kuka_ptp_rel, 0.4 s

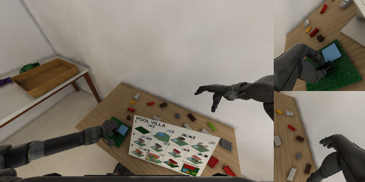R joints -2 66 19 126 71 -81 13, 367 -368 326, 0 0 -100, 96 26 0, 96, tips 15 -12 123, 21 106 124, 4 106 125, -13 107 122, -28 104 102. L joints 25 57 -74 125 8 -52 56, 300 161 62, 0 0 -100, -89 45 0, 11, tips 16 -32 124, 25 -57 126, 6 -58 125, -10 -43 56, -22 -42 51. Torso joints 374. Base. Head 0 47. Camera 70 -1 725, 68 0 -73, 0 -100 0

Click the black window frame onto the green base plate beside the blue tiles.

L: PTP_REL {A1 0.48, A2 0.04, A3 -0.87, A4 -1.78, A5 0.85, A6 3.01, A7 -2.38}
L: GRIP(0.0)
